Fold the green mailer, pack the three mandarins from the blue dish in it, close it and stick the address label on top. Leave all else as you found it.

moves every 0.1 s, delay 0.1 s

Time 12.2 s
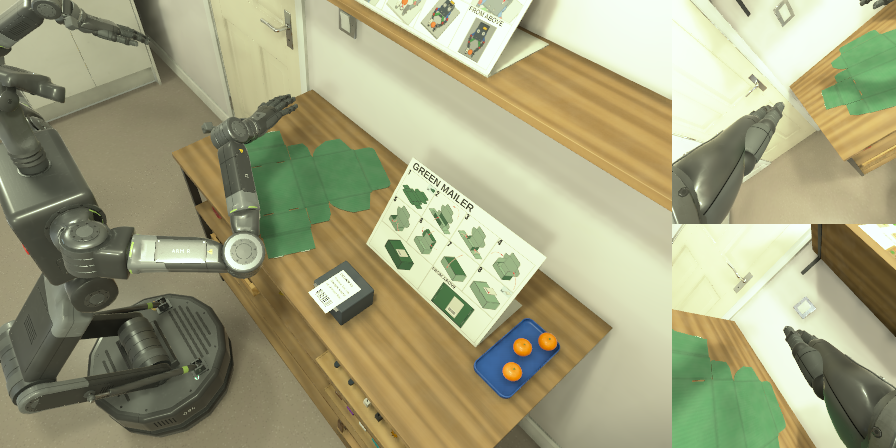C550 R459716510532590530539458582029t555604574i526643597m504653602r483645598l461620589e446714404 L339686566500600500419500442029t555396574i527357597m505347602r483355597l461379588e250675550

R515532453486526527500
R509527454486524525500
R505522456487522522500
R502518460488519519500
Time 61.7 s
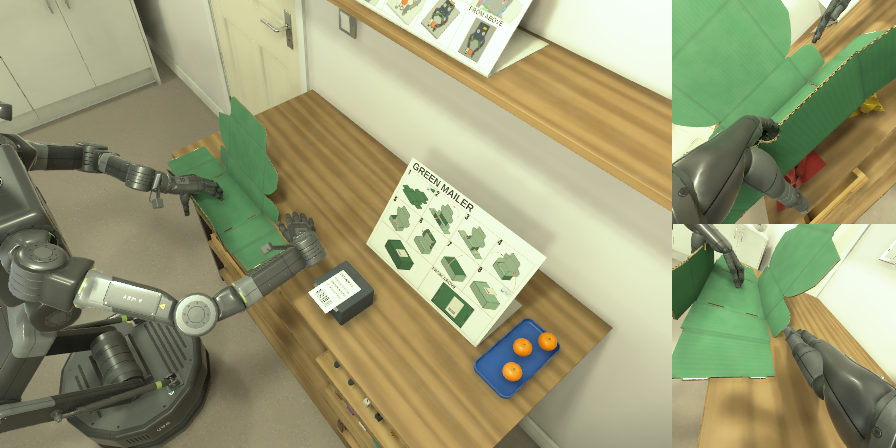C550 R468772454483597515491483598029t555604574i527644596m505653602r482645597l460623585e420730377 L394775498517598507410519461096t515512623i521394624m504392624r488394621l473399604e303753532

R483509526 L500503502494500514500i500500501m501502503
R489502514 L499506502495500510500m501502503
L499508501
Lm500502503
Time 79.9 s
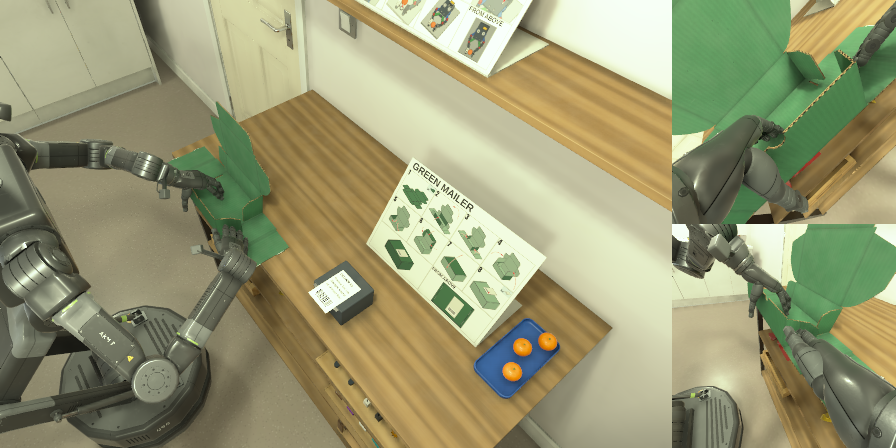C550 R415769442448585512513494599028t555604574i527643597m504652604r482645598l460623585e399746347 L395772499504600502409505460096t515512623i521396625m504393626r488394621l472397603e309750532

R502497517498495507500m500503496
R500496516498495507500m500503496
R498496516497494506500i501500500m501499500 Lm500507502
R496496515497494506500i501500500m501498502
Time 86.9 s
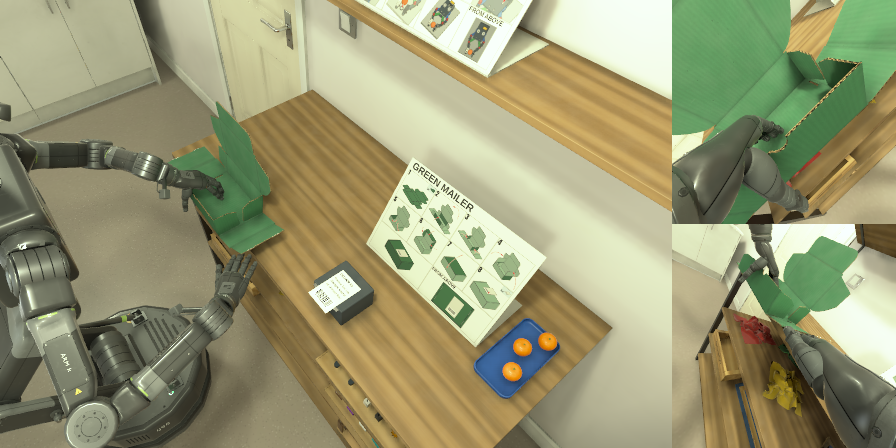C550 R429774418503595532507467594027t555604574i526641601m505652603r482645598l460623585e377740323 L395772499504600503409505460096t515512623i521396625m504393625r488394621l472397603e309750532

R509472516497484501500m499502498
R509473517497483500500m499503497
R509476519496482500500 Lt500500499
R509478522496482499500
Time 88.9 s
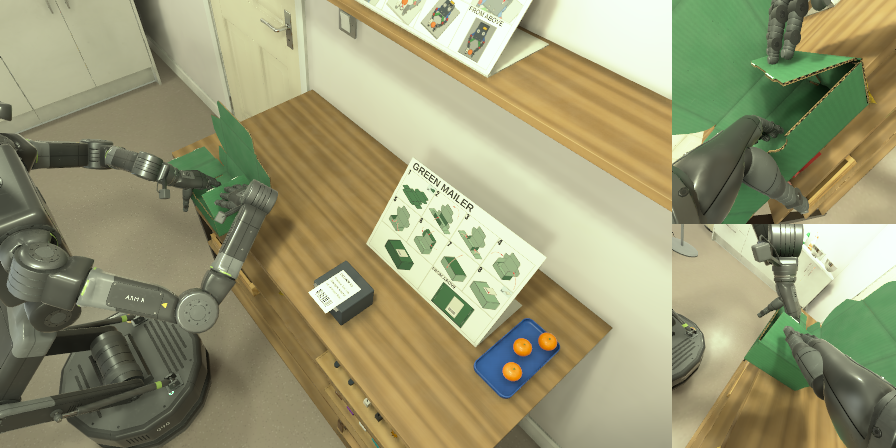C550 R432754466495600507442492581028t555604574i526641601m505654601r482645598l460623585e418736383 L395772499505600502409505460096t515513623i521396625m504394625r488394621l472397603e309750532

Rm498499501 Lm500507502
hold
Rm500499501
Rt509494503i499500500m500498502 Lt499500500
Rt523470519i498488511m500489511r501496505l500499501
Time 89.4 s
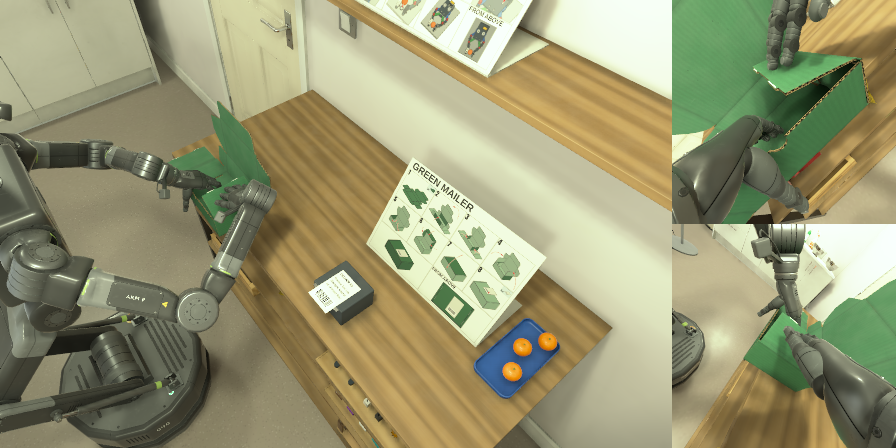C550 R432754466496600506442492581028t555604574i526641601m504654601r482645598l460623585e418736383 L395772499505600502408505460096t515512623i521396625m504394625r488394621l472397603e309750532

Rt517440537i496475519m499478517r502488511l503495506
Rt485416546i496473518m499464521r504473519l506492509
Rt446413533i497483510m500466516r504468519l510486513
Rt448440515i498487506m500474508
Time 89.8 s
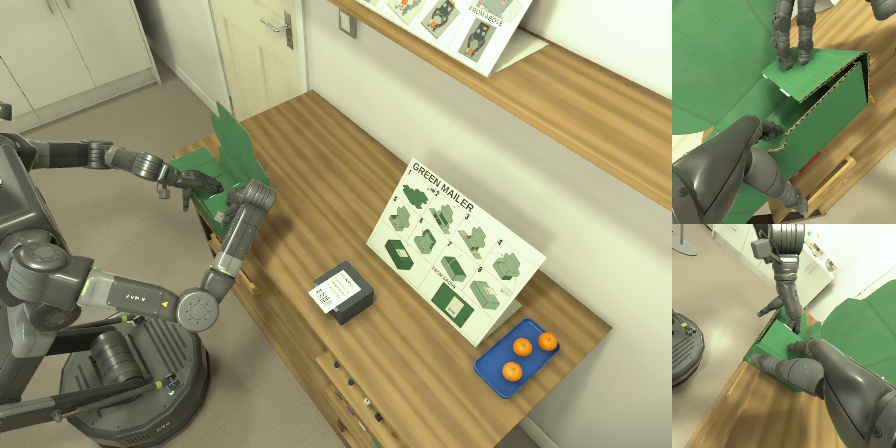C550 R432754467496600507442492581072t566535618i522616620m504629619r485625613l465617592e418736383 L395772499505600502408505460096t515513623i521396625m504394625r488394621l472397603e309750532

Rt464468501i499490504m500480505r501487505 Lt500499500
Rt485487497i499491503m500480504l502495504
Rt492494498i499492503m500480504 Lt501500500
Rm500481503
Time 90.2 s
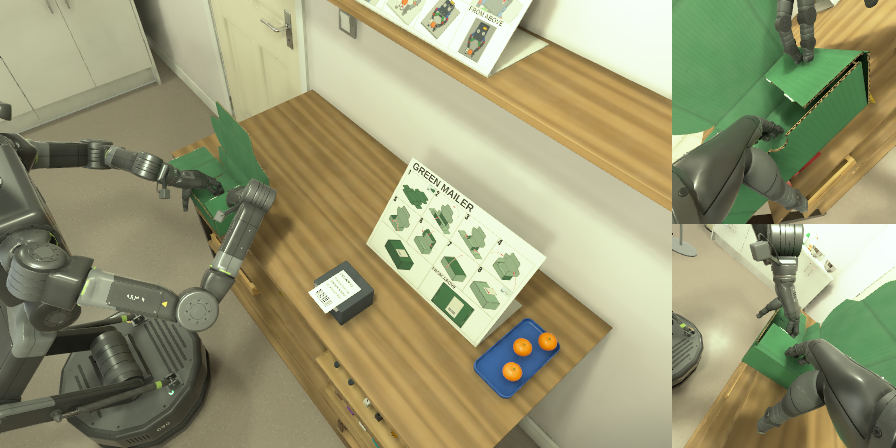C550 R432753467495600508442491581096t518489624i521606624m504613623r487607621l471606601e418736383 L395772499505600502408505460096t515511623i521396625m504393625r488394621l472397603e309750532

R502508500i500495502m500482503
R502511502496501499500t499500500m501483503
R502514503m500484503
R503516504495500498500i500498501m500484503 Lm499508503
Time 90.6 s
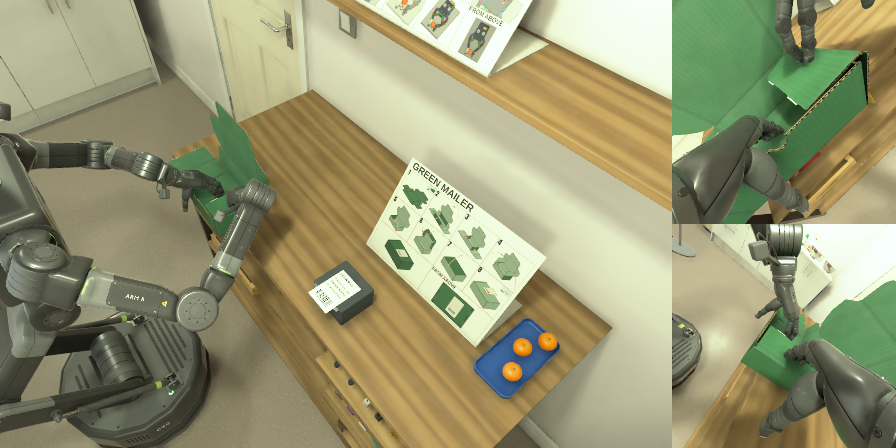C550 R431754468495600508442491581096t515488623i521603625m505607624r487607621l472605602e418736384 L395772499504600502408505460096t515512623i521396625m504393625r488394621l472397603e309750532

R503515503i499499500
R503513501496501498500i499499500
Ri499500500m499489502
Rm498491502
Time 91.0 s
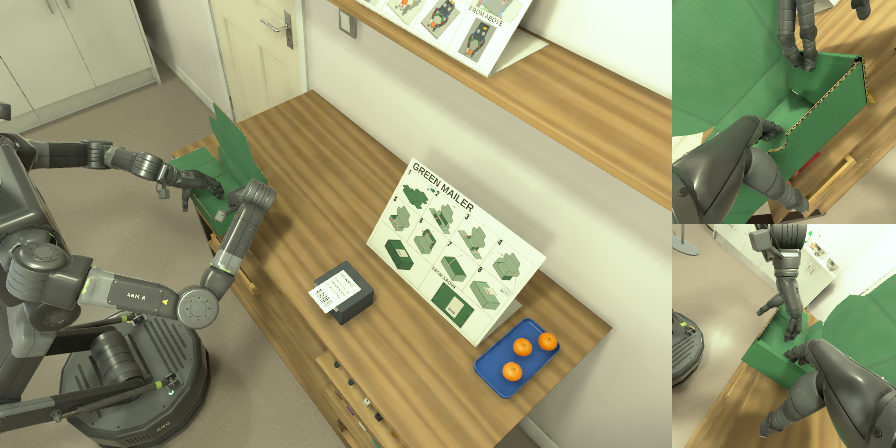C550 R431757469496600506442492581096t515488623i521602625m505602626r487607621l472605602e417737385 L395772499505600502408505460096t516512623i521396625m504393625r488394621l472397603e309750532

Ri500502499m498493501
Ri500502499m498493501 Lm500509502
R503505501497500498500m498494501
R502508503496498497500i500503499
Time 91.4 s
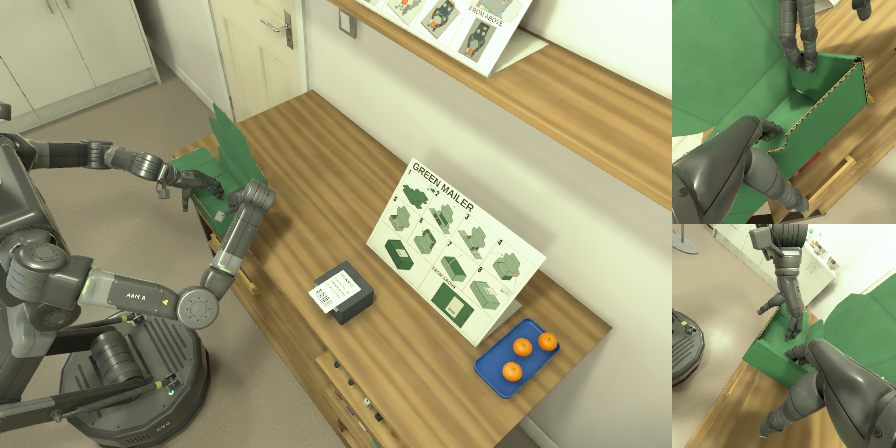C550 R431757469496600506442493581096t515488623i521603625m505602626r487607621l472605602e417737385 L395772499505600502408505460096t516512623i521396625m504393625r488394621l472397603e309750532

R501510505496497497500m498495500 Lt499500500
R500511506496497498500i500503499m499496500
R500511506497496498500m500497500
R499512507497495499500m501498501
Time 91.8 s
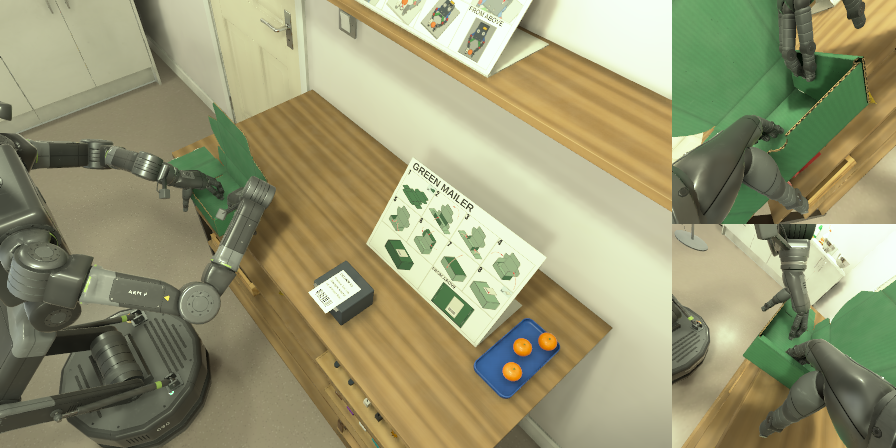C550 R431761471499600502437498578096t515488623i521606624m503602626r487607621l472605602e417737389 L395772499505600502408505460096t515513623i521396625m504394625r488394621l472397603e309750532

R499513508498495499500m501499501 Lm499508502
R498514508499494499500m501500500 Lt500499500
R498510506
Rm501500500
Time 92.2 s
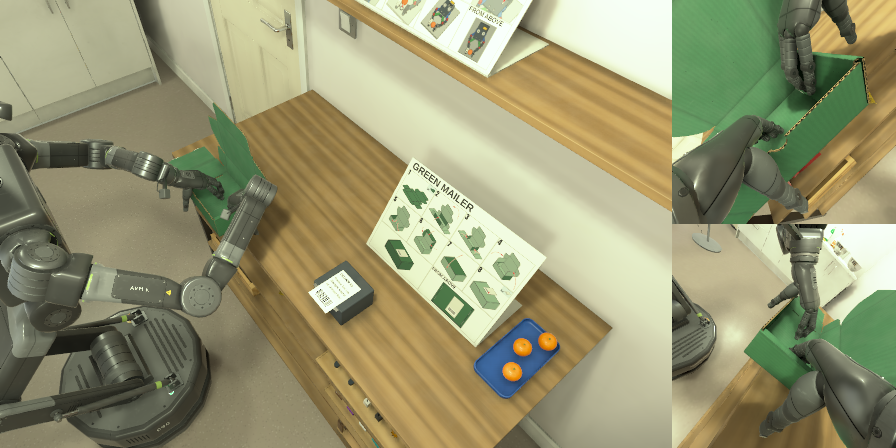C550 R431765474500600500432500573096t515488623i521606624m503603626r487607621l472605602e417737392 L395772499505600502408505460096t515512623i521396625m504394625r488394621l472397603e309750532

R500500501500500500500m501501500
Lt500501500
Ri500499500m500501500 Lm500507503
hold
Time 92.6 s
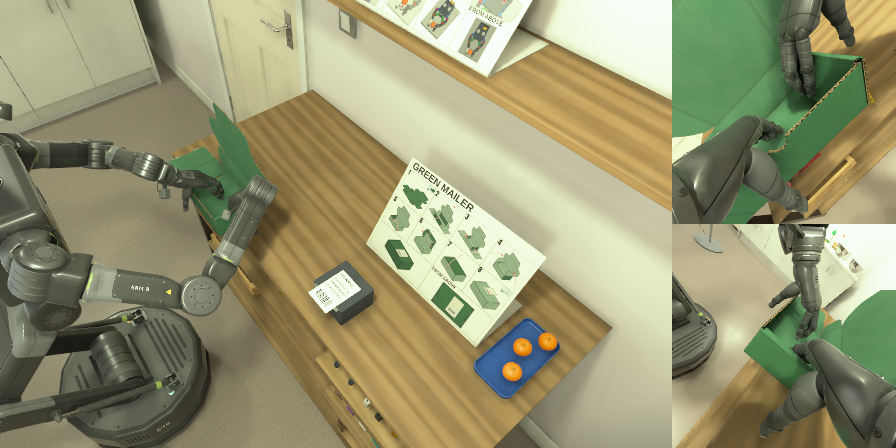C550 R431766474500600500432500573096t515488623i521607624m504605626r487607621l472605602e417738393 L395772499505600502408505460096t515513623i521396625m504394625r488394621l472397603e309750532

hold
R500500500m500501500
R500500499 Lt501499500
Ri501502499
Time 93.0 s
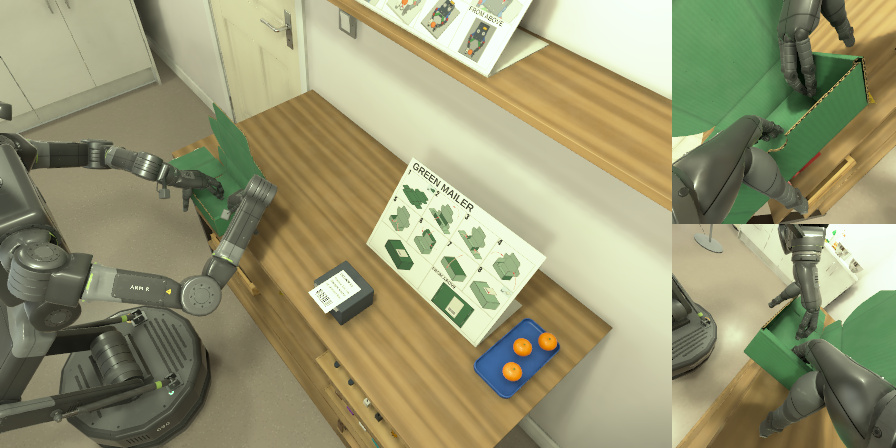C550 R430766474500600500432500573096t515488623i521604625m504606626r487607621l472605602e417738393 L395772499505600502408505460096t515513623i521396625m504394625r488394621l472397603e309750532

Ri501503499
hold
Ri501503499 Lt499501500m500507502
hold
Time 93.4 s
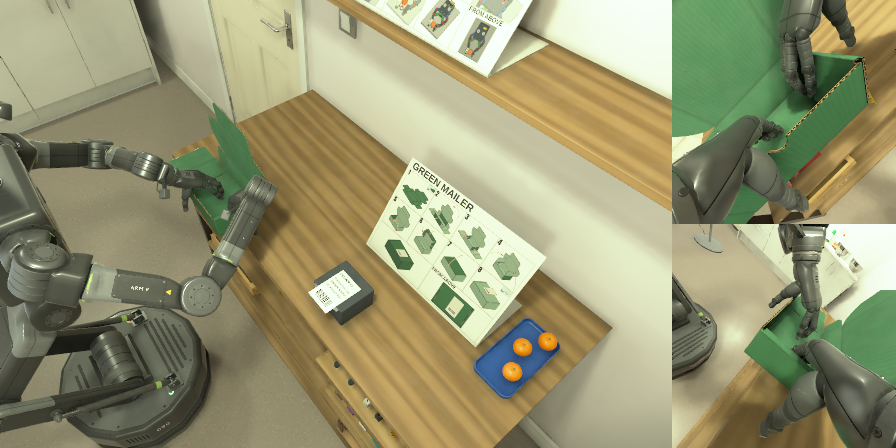C550 R430766474500600500432500573096t515488623i521606624m504606626r487607621l472605602e417738393 L395772499505600502408505460096t516512623i521396625m504394625r488394621l472397603e309750532

Rt500509501m500492500r500494501l500495503
Rt498513502m500486501r500487503l499489505
Rt498528503m500499500r500487502l500489505 Lt500499500m499506502
Rt497529502i500502500m500504500r500490501l501489504
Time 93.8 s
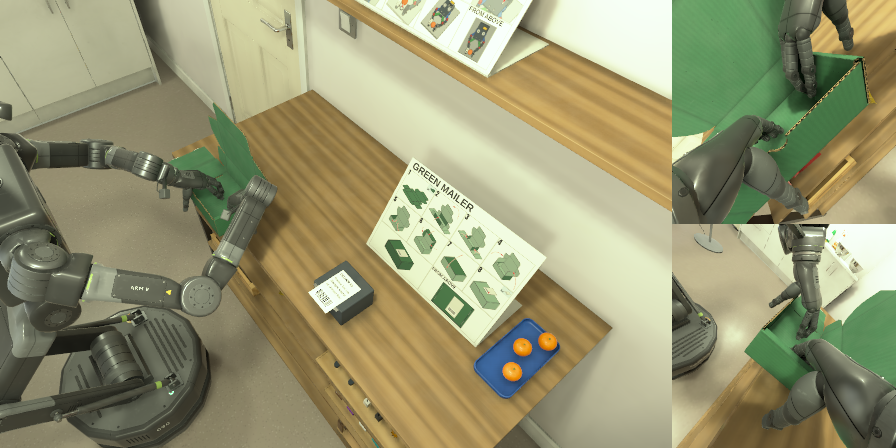C550 R430766474500600500432500573090t514498625i521606624m504600626r487598623l471597606e417738393 L395772499505600502408505460096t515513623i521396625m504394625r488394621l472397603e309750532

Rt501532498i500493502m500505499r500501498
Rt503531495i501487504m500489501r500493500
Rt505530492i502487503r501490500l500498501
Rt505527490i502486503m500487501r501488501 Lm500506502
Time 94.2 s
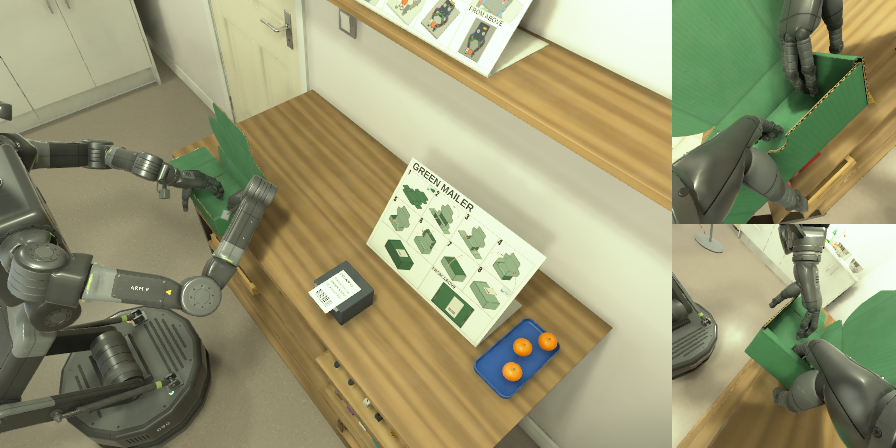C550 R430766474500600500431500573047t515537623i522600626m504598626r487594623l472589609e417738393 L395772499505600502408505460096t515512623i521396625m504394625r488394621l472397603e309750532

Rt505525488i502486502m500487499r500492500
Ri501486501m500488499r500494500
Ri500486501m500491499r500494500
Rt503512491i498487500m500490498
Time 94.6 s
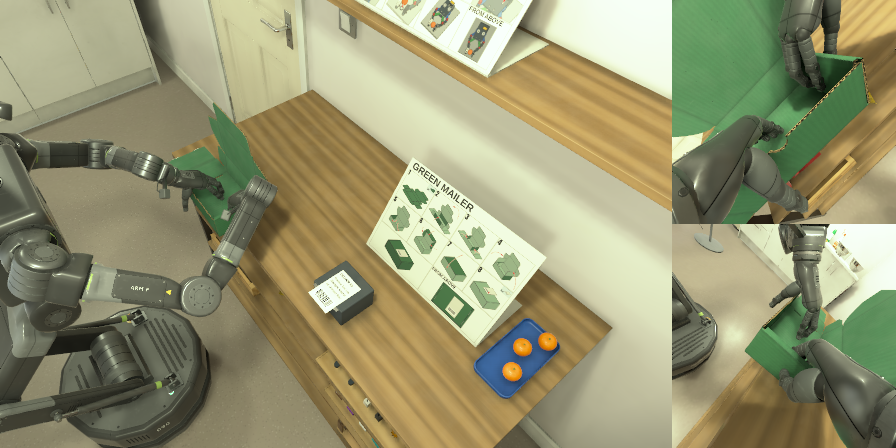C550 R430766474500600500432500573010t519560614i524587628m504585626r487583623l472588609e417738393 L395772499505600502408505460096t515512623i521396625m504394625r488394621l472397603e309750532

Rt504514491i496487500m500488498
Rt504516489i496488500m500488497
Rt504518487m500489497
Rt505519486m500492497
